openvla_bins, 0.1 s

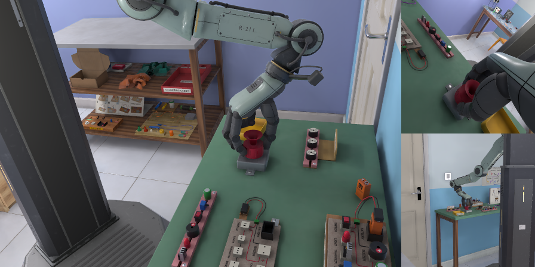R 124 27 830, 12 88 46, -99 16 -6, 37, tips 19 28 148, 30 84 149, 8 84 149, -14 49 76. Base. Camera 529, -10 -84 -53

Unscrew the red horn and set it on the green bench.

128 127 128 127 122 124 48 128 129 128 128 127 128 128 127 128 128 128 126 128 128 128
